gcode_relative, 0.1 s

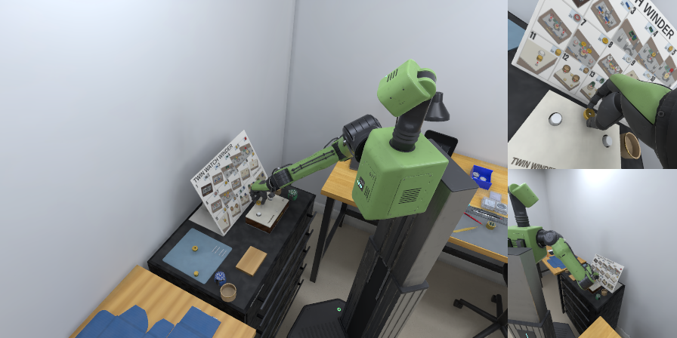R 340 -430 948, 1 -2 -100, 67 -74 2, 8, tips 9 29 125, 20 61 126, 7 45 69, -10 42 62. Base. Camera 637 688 2147, -18 -73 -66, -97 22 2

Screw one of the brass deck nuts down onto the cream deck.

G91 G1 X0.0 Y0.0 Z0.0 A0.0 B0.0 C0.0 S0.0
M100 (thumb) 1.4 -0.1 -0.9
M100 (index) -1.3 0.9 0.2
